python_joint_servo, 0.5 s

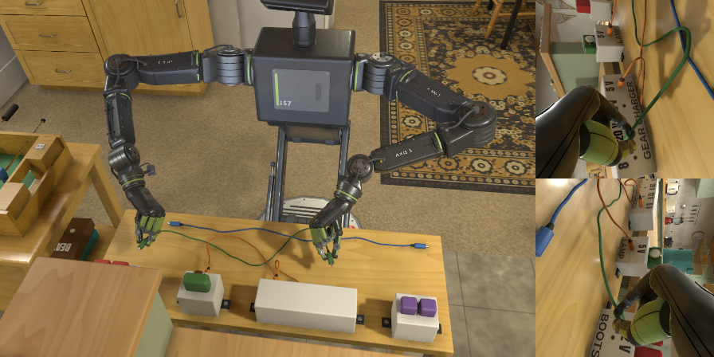R joints 110 74 -124 100 119 -19 -87, 558 -351 73, 69 -15 -71, 25 97 5, 3, tips 14 34 125, 16 58 126, 6 45 64, -10 43 57, -22 41 52. L joints 97 48 -109 120 29 -45 19, 535 126 73, 67 24 -70, -36 93 -3, 2, tips 13 -35 125, 16 -59 126, 7 -44 63, -10 -43 56, -22 -42 51. Torso joints 374. Base. Camera 1207 157 1047, -67 -17 -72, -18 98 -6
right.servo_j([1.924, 1.297, -2.171, 1.742, 2.075, -0.340, -1.512])
right.gripper.move(0.003)
right.move_thumb(0.014, 0.034, 0.125)
right.move_index(0.016, 0.058, 0.126)
right.move_middle(0.006, 0.045, 0.064)
right.move_ring(-0.010, 0.043, 0.057)
right.move_little(-0.022, 0.041, 0.052)
left.servo_j([1.692, 0.844, -1.909, 2.095, 0.500, -0.782, 0.338])
left.gripper.move(0.002)
left.move_thumb(0.013, -0.035, 0.125)
left.move_index(0.016, -0.059, 0.126)
left.move_middle(0.007, -0.044, 0.063)
left.move_ring(-0.010, -0.043, 0.056)
left.move_little(-0.022, -0.042, 0.051)
torso.move(0.374)
base.move(0.000, 0.000, 0.000)

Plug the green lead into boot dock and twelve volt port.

right.servo_j([1.672, 1.267, -1.870, 1.452, 2.558, -0.747, -2.203])
right.gripper.move(0.000)
right.move_thumb(0.015, 0.043, 0.123)
right.move_index(0.017, 0.051, 0.124)
right.move_ring(-0.011, 0.042, 0.057)
right.move_little(-0.021, 0.041, 0.053)
left.servo_j([1.806, 0.693, -2.053, 1.873, 0.778, -0.346, 0.010])
left.gripper.move(0.000)
left.move_thumb(0.015, -0.050, 0.120)
left.move_index(0.018, -0.045, 0.121)
left.move_ring(-0.011, -0.043, 0.056)
left.move_little(-0.021, -0.042, 0.051)
